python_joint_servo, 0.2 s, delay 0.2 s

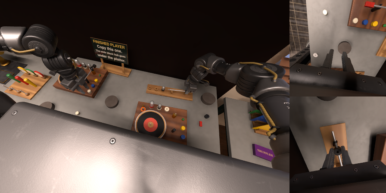R joints 76 12 -110 53 -64 2 38, 610 -188 74, 0 0 -100, -99 -12 0, 21. L joints 108 72 -119 133 -78 -4 53, 346 429 252, 0 0 -100, 99 -11 0, 26. Torso joints 874. Base. Camera 115 17 752, 47 12 -87, 25 -97 0
right.servo_j([1.331, 0.203, -1.915, 0.926, -1.115, 0.042, 0.655])
right.gripper.move(0.021)
left.servo_j([1.890, 1.256, -2.081, 2.320, -1.356, -0.068, 0.917])
left.gripper.move(0.026)
torso.move(0.874)
base.move(0.000, 0.000, 0.000)

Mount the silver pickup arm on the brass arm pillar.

right.servo_j([1.424, 0.318, -1.935, 1.450, -1.147, -0.082, 0.501])
right.gripper.move(0.001)
left.servo_j([1.889, 1.257, -2.081, 2.318, -1.356, -0.068, 0.915])
